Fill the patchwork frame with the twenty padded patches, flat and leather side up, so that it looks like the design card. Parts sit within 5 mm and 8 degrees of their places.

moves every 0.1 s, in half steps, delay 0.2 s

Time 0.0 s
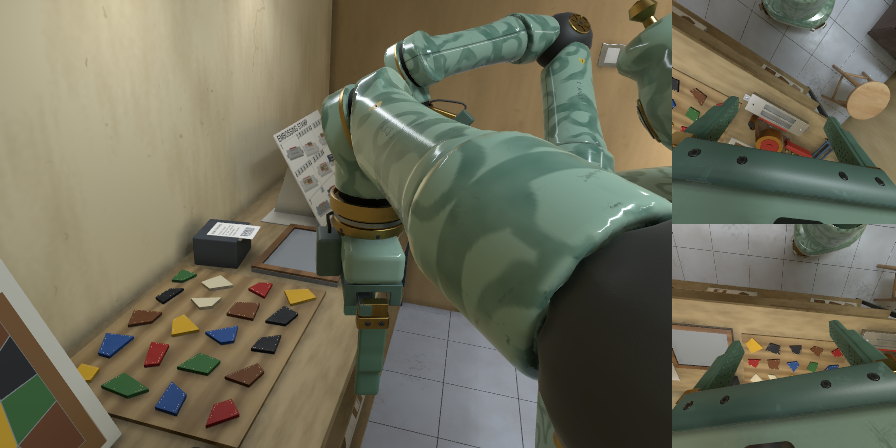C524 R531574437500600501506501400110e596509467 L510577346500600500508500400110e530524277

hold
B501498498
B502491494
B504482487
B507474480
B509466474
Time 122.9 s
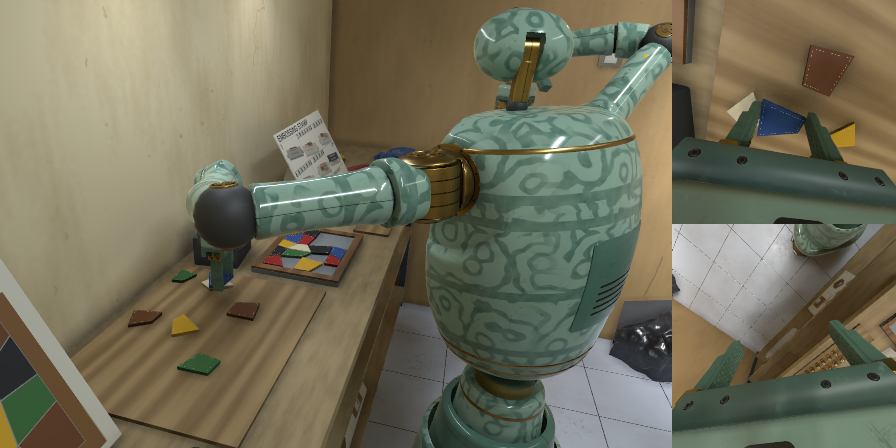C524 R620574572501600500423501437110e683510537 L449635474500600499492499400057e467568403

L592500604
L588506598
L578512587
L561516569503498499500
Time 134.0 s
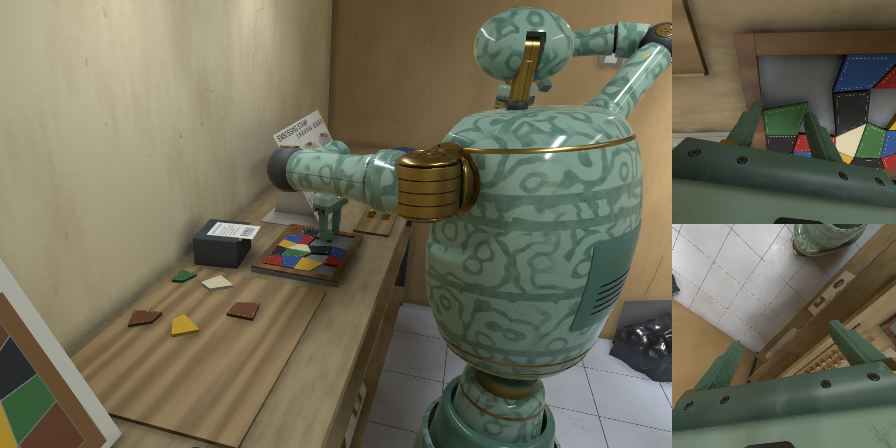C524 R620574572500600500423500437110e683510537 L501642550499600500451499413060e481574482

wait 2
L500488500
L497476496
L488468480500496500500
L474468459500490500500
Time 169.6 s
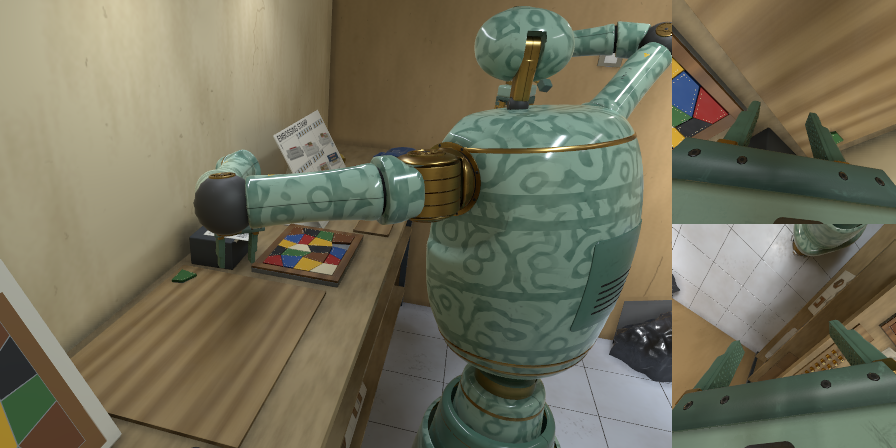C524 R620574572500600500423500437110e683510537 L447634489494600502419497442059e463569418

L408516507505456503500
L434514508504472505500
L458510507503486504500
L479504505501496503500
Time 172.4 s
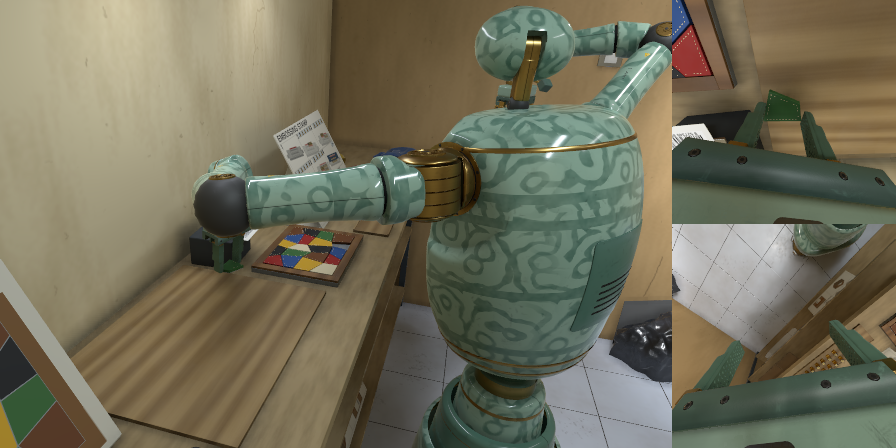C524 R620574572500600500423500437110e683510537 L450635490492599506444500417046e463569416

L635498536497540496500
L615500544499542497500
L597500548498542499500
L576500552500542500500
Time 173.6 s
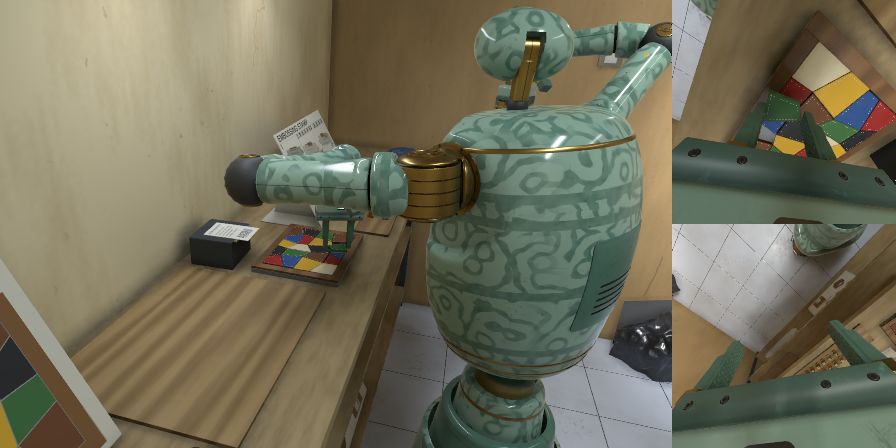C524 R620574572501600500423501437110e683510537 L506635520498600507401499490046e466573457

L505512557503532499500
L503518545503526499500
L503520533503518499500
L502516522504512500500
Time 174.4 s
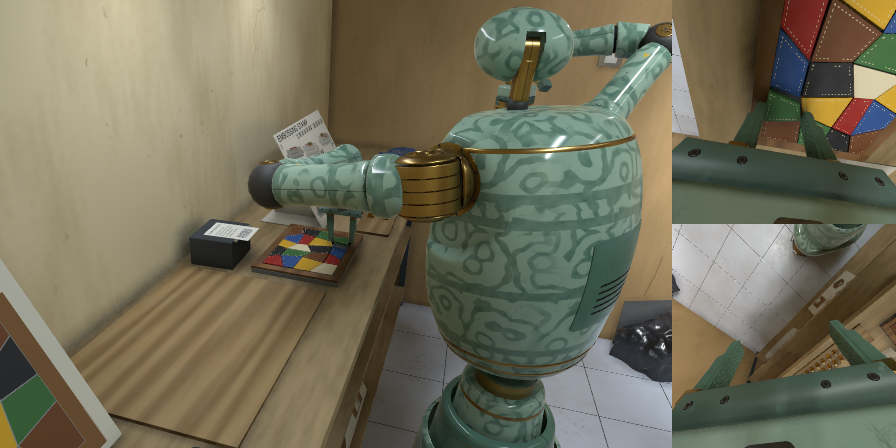C524 R620574572500600500423500437110e683510537 L509640538502600509404499526046e474579471

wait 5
L499502497
L499504497503500499500
L499508497
L501508498
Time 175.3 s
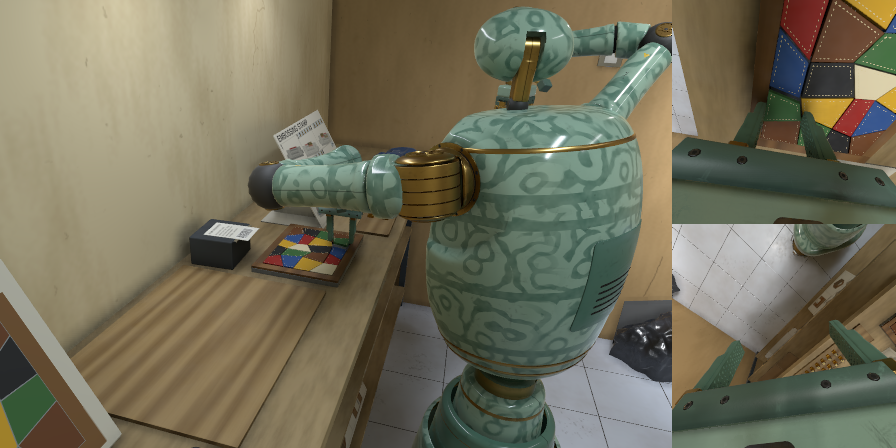C524 R620574572500600500423500437110e683510537 L509640538502600509403499526046e474580471

hold
L500502500500500500510
L500502500500500500508
L500500500
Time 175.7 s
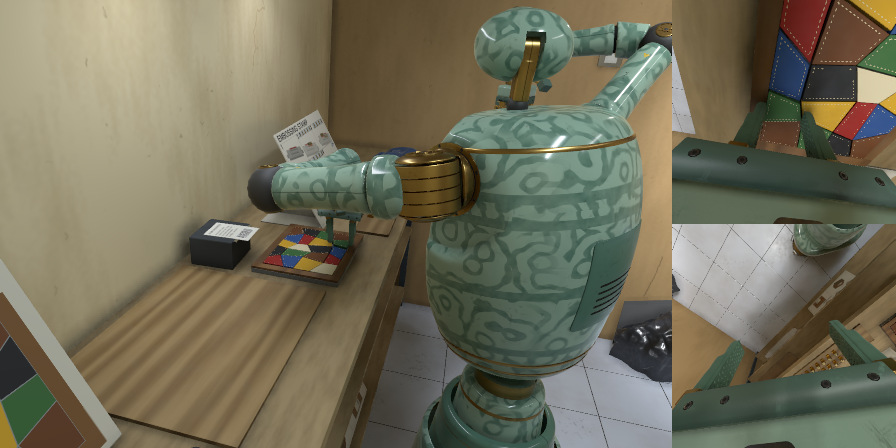C524 R620574572500600500423500437110e683510537 L509642538502599510403500526046e473581470

hold
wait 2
L501490498499500502500
L500478496497500501500
L495470488496500500500
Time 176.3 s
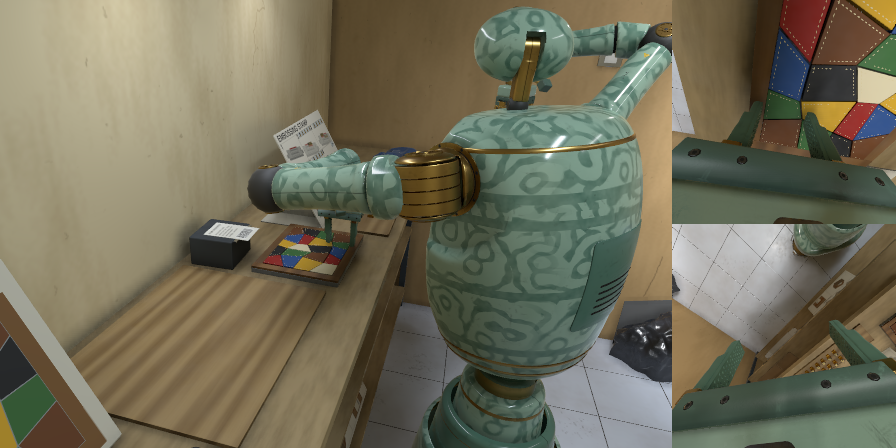C524 R620574572500600500423500437110e683510537 L509642538502599510403500526054e474581470

L488464475496500500540
L479450459496500503540
L472434446495498502540
L467420439495500502517
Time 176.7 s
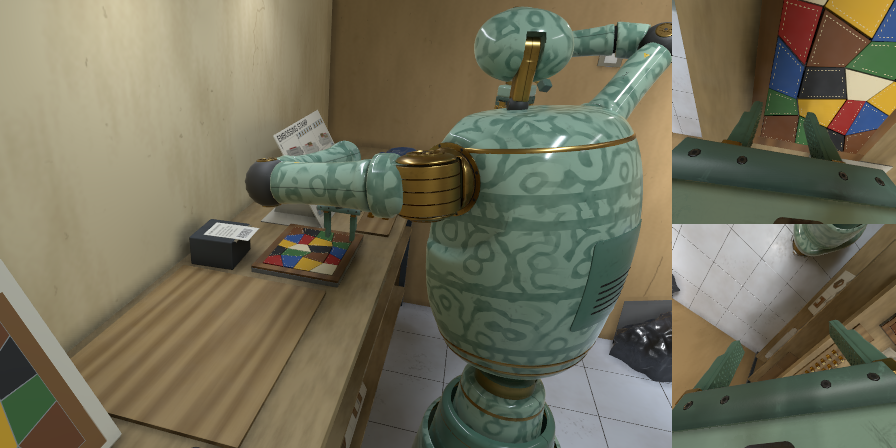C524 R620574572500600500423500437110e683510537 L508636536502600508403500526062e472577469

L466416436496500500500
L468420437496500500500
L471428444495500502500
L477442454495500502500
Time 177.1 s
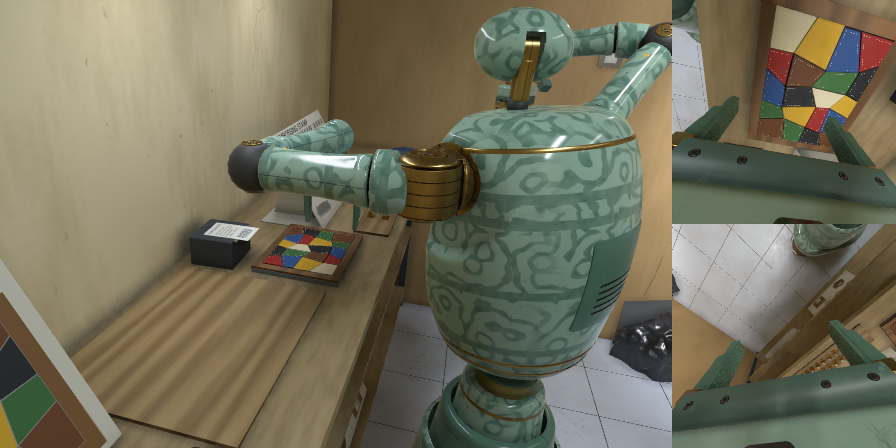C524 R620574572500600500423500437110e683510537 L501621524501600506403499526110e466566458

L484456466493500501500
L489472478
L493486487495500502500
L497494494
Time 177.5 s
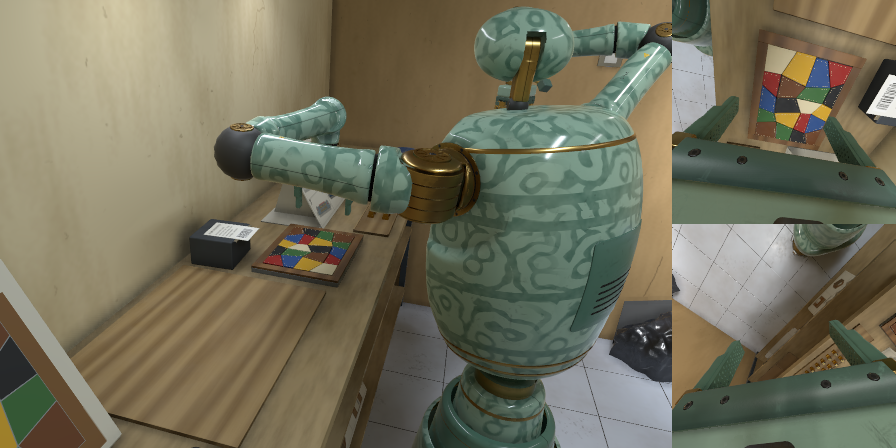C524 R620574572500600500423500437110e683510537 L497609514500600503403500526110e464557449

hold
hold
hold
hold
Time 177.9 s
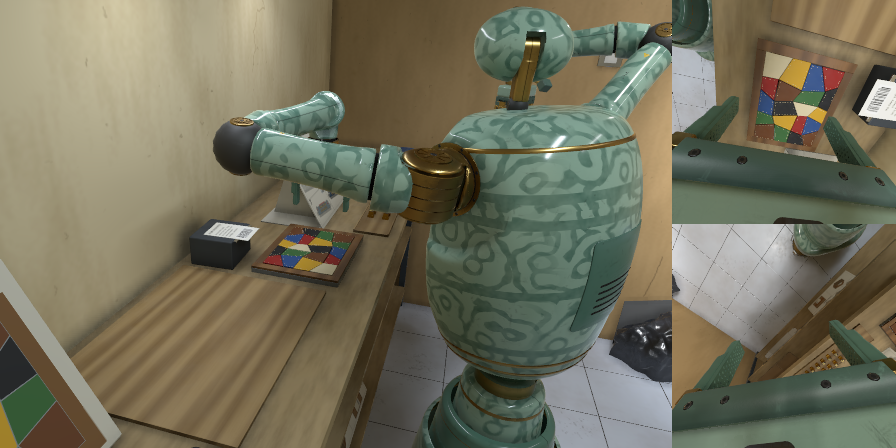C524 R620574572500600500423500437110e683510537 L496607513500600501403499526110e464555448

hold
hold
hold
hold
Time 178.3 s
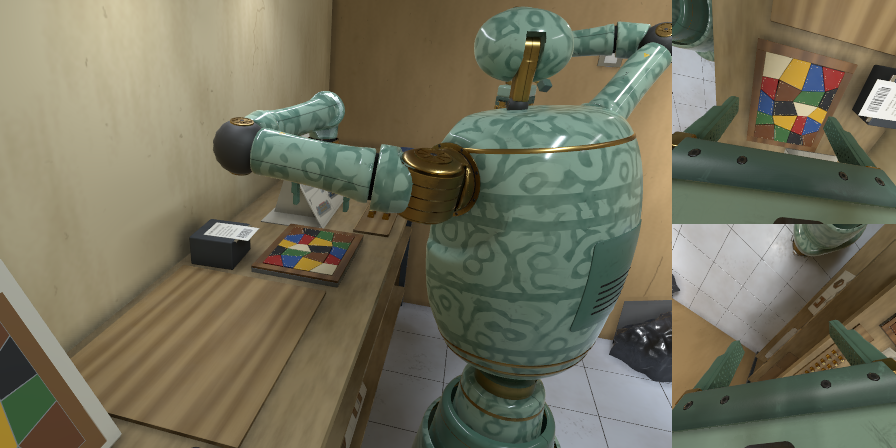C524 R620574572500600500423500437110e683510537 L496607513500600500403500526110e464555448

hold
hold
hold
hold
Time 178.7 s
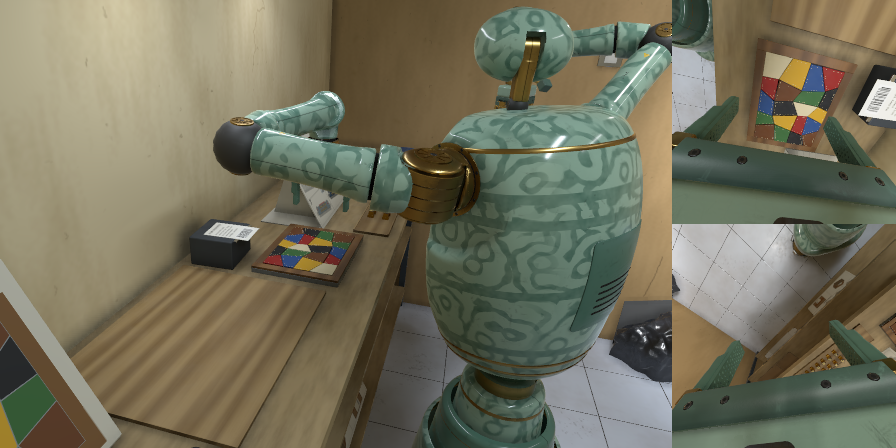C524 R620574572500600500423500437110e683510537 L496607513500600500403500526110e464555448

done
